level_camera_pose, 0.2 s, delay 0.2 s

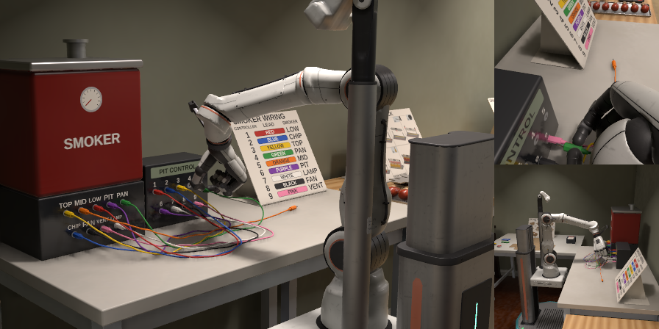R -118 428 1865, -52 82 24, 73 27 63, 0, tips 26 52 155, 26 79 157, 9 64 89, -14 61 79, -31 59 72. Base. Camera 522, 0 18 98, 100 0 0
R470607716448582524573527563000t500500500i500500500m500500500r500500500l500500500 B500500500

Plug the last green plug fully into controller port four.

R471607717448582524573527563000t501505498i501495498m500500502r500500501l501499501
